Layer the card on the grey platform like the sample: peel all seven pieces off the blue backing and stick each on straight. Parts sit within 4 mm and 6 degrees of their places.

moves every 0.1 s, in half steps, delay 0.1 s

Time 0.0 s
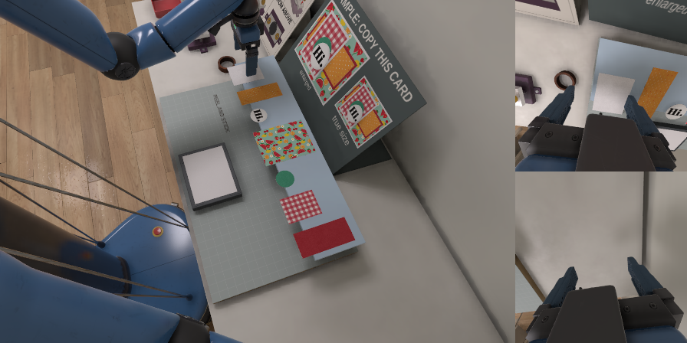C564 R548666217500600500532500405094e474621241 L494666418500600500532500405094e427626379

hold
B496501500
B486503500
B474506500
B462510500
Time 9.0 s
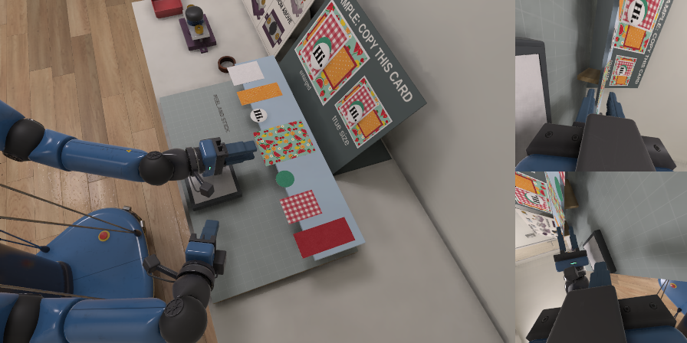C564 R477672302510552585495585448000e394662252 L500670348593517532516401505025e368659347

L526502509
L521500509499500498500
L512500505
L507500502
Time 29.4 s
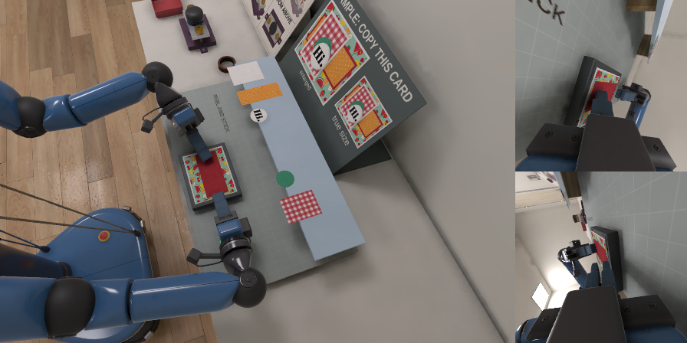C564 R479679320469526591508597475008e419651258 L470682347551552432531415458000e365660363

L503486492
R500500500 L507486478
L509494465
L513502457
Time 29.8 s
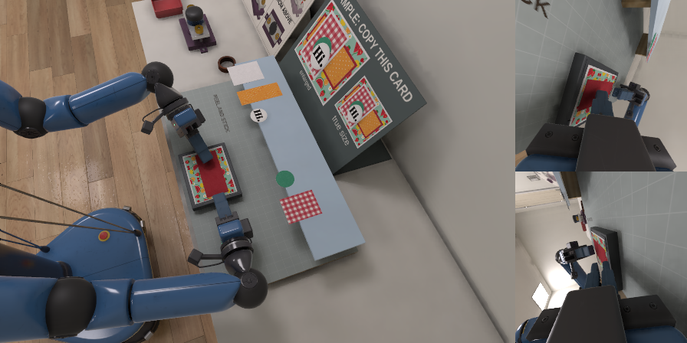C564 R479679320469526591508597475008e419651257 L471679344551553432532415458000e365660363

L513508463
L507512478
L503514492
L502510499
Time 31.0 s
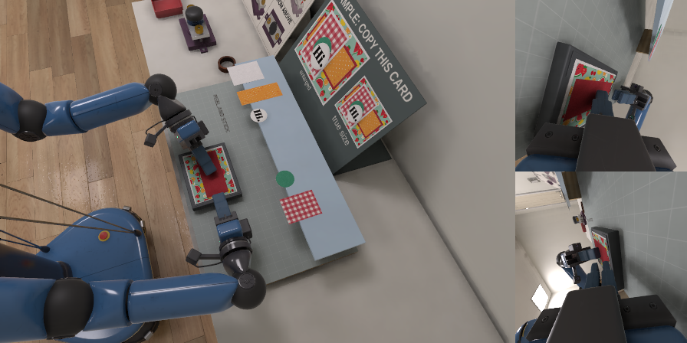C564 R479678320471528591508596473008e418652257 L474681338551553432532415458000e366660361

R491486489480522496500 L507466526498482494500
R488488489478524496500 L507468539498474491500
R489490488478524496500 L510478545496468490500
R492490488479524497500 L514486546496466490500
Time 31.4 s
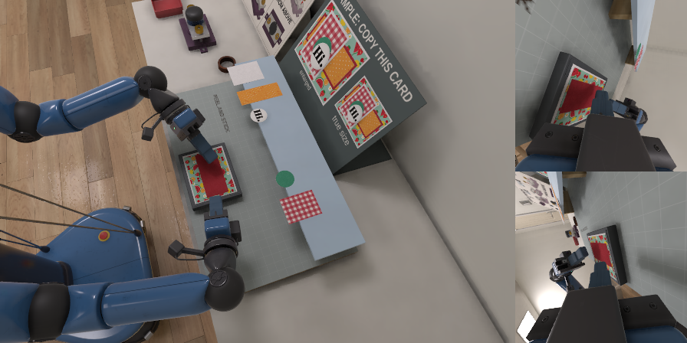C564 R477675317487544589505590457000e407657256 L475674344564549441534413464006e363661361

R495492491485518498500 L514492546496466490500
R496494495490512498500 L512496548498466489500
L512498548498466489500
L512494548496466490500
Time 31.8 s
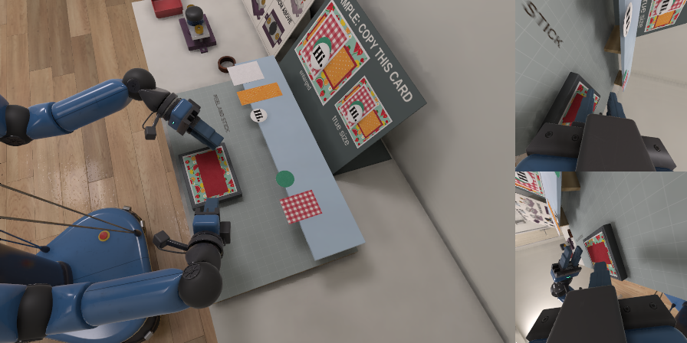C564 R476674316499553585501585447000e400660256 L478673355581542459534409475027e356663359

L512496548496466490500
L512496548498466489500
L511496546498464489500
L511494546495464488500
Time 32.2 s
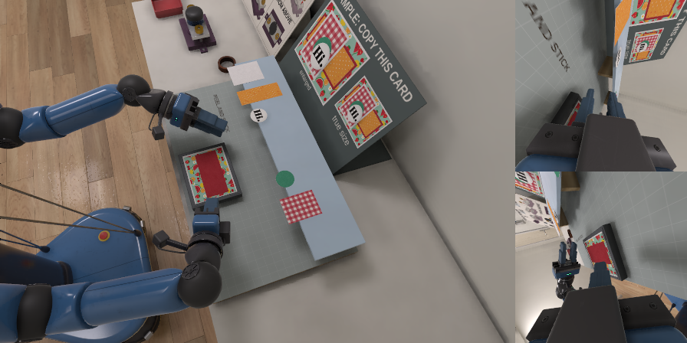C564 R476674316499553585501585447000e399661256 L481672365592534480532406486027e351664358

L512496545495466488500
L512496548498466489500
L512496548499466490500
L511496546496466490500
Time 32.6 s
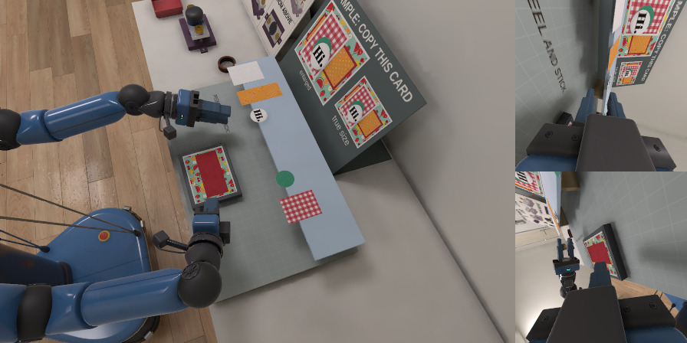C564 R476674316499553585501585447000e399661256 L484671376597526505526403497027e349664357

L511496546496466490500
L511496543496468490500
L509496532498476491500
L504496523499484496500
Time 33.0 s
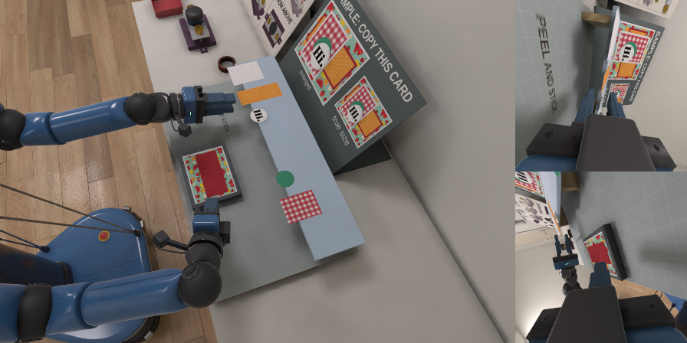C564 R476674316499553585501585447000e399661256 L487670385595519527518402504027e352664357

L501498513500492497500
hold
hold
hold
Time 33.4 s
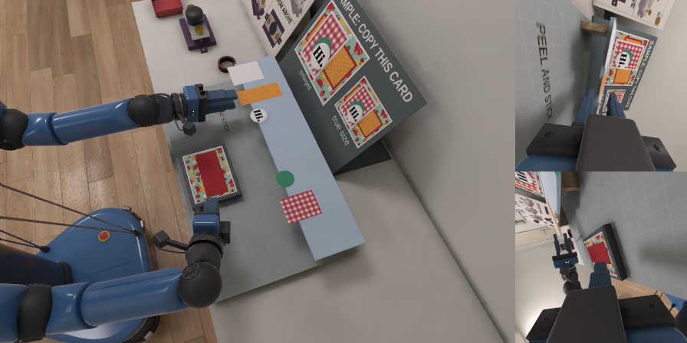C564 R476674316499553585501585447000e399661256 L487670387593517532516401505027e353664357

hold
hold
L499498498
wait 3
L504500502
L511500506
L521500509
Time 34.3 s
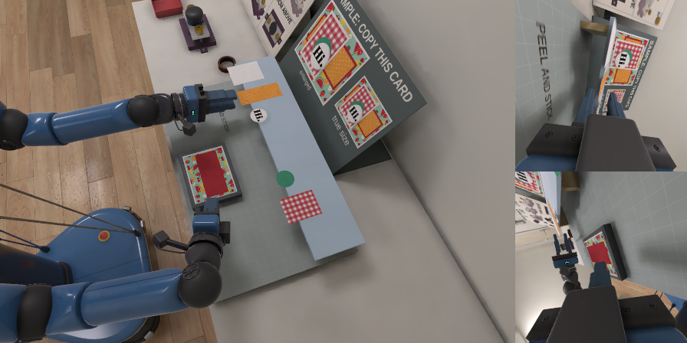C564 R476674316499553585501585447000e399661256 L487670387593517532516401505027e354664357

L526500509
L521500509
L514500507
L505500503498500501500
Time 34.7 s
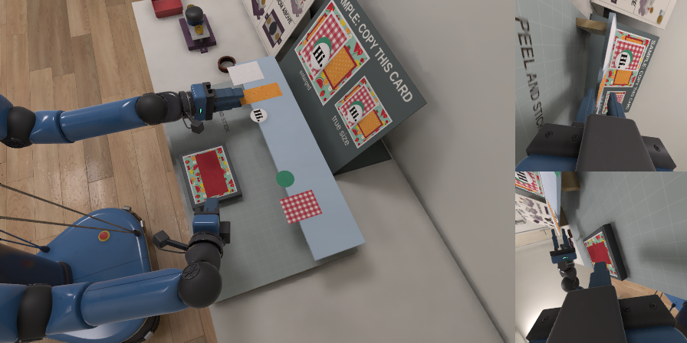C564 R476674316499553585501585447000e399661256 L492670389593517532516401505027e358663358

R500498500 L500498500
hold
L500500500500500500473
hold
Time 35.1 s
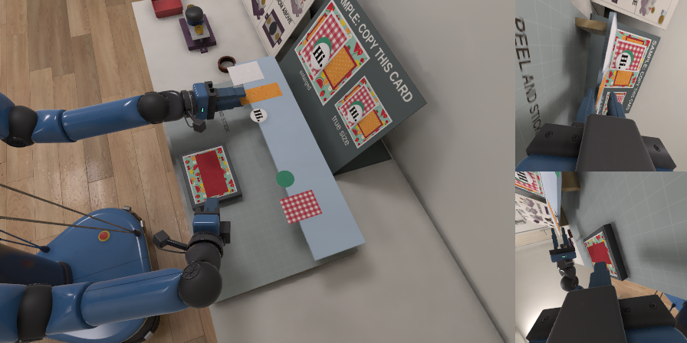C564 R476674316499553585501585447000e400660256 L493670389593518531517402506027e359662358

hold
hold
hold
hold
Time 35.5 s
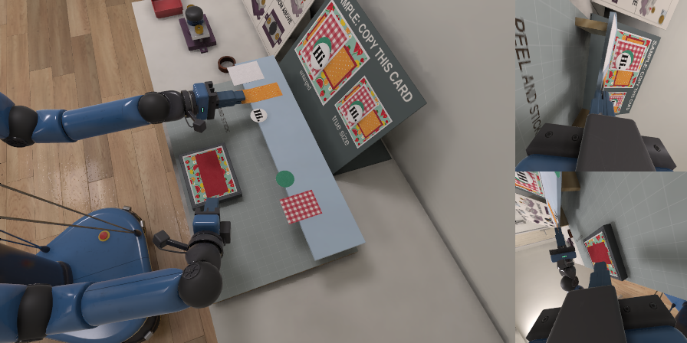C564 R476674316499553585501585447000e400660256 L493670390593518531517402506000e359662358

hold
hold
L500492500500498503500
L503484500498498507500
L503474500496502511500
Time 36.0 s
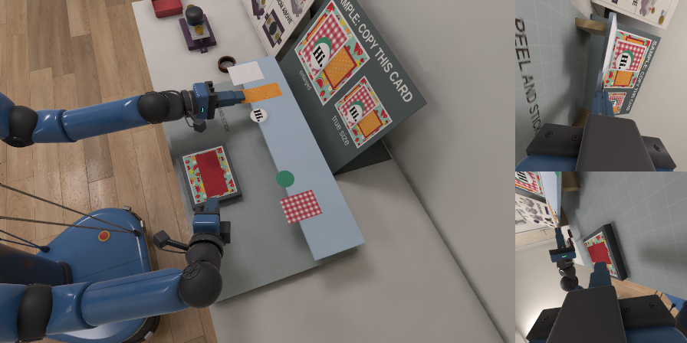C564 R476674316499553585501585447000e400660256 L493670390593519532518402506000e360662358

L503466497493504514500
L498466489495512512500
L490468479498522507500
L485472473498530501500
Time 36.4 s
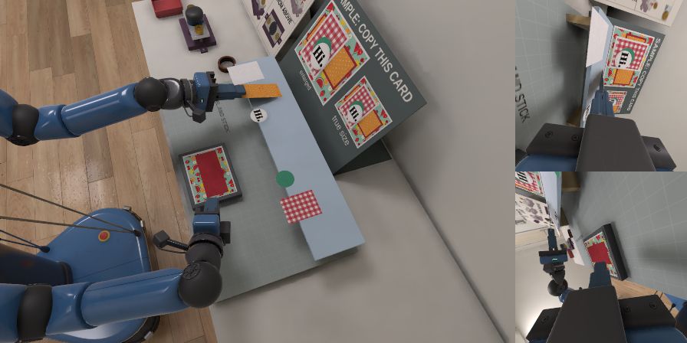C564 R476674316499553585501585447000e400660256 L493663388592528527527404508000e362661359

L482478468499536498500
L480486465499538496500
L480494465499536496500
L481498466499536498500
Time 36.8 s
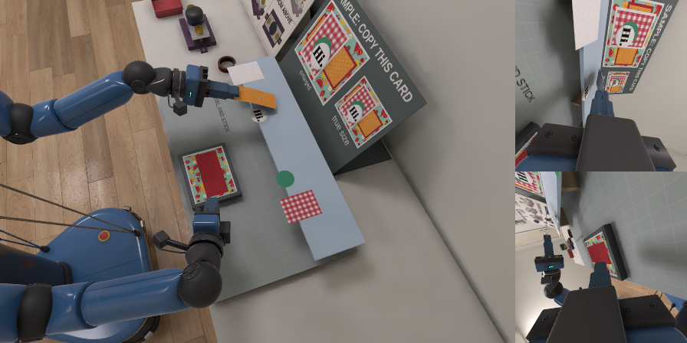C564 R476674316499553585501585447000e400660256 L489658382596528503528404502000e358662360

L483500465499538498500
L483500465499538496500
L480500465499538496500
L480498465499538498500
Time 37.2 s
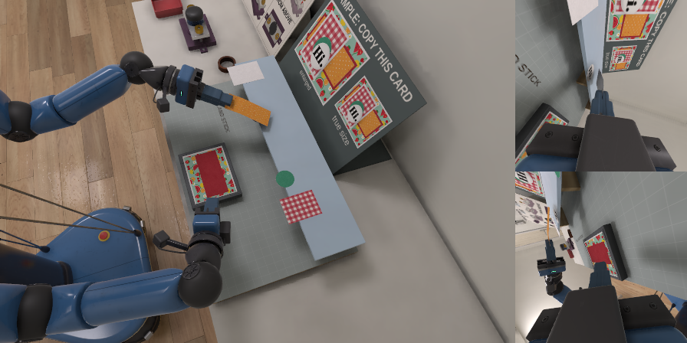C564 R476674316499553585501585447000e400660256 L485658374594526476525403496000e357663362

L481498466499536498500
L481500466499536498500
L480504465499538498500
L480510465497538497500
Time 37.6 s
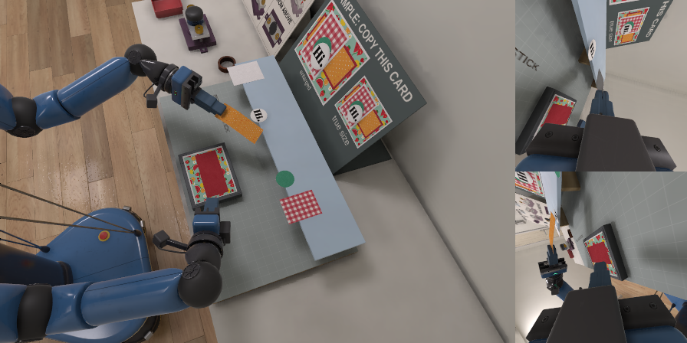C564 R476674316499553585501585447000e400660256 L481658366584524450521403490000e360662365

L481516466497536497500
L481522466499536498500
L481522466500538497500
L480524465500538497500
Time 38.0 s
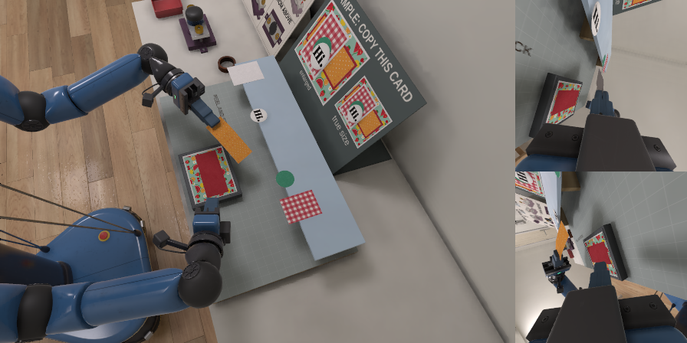C564 R476674316499553585501585447000e400660256 L476661359567521429516402486000e365660367

L480526465499536498500
L483524465499536498500
L482522468499534498500
L485518476500526500500
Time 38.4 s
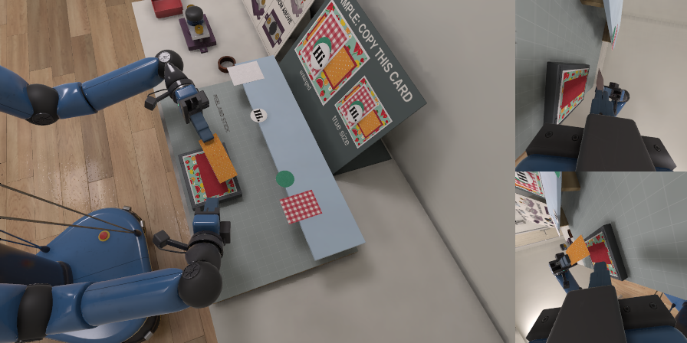C564 R476674316499553585501585447000e400660256 L472667351545519413509402483000e372656370

L490510485500518500500
L495504491
hold
hold
